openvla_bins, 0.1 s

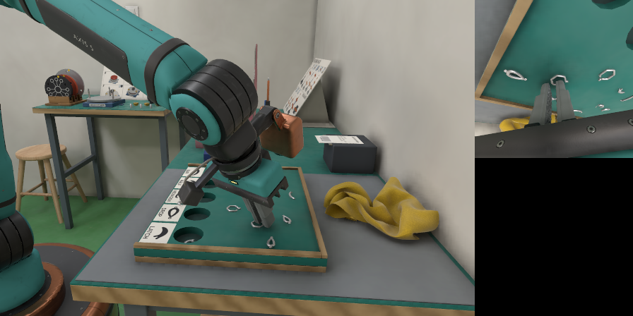R 43 98 533, 32 73 60, -73 -22 65, 9. Camera 303, 1 -95 -32

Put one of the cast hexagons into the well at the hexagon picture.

128 128 128 128 128 128 13
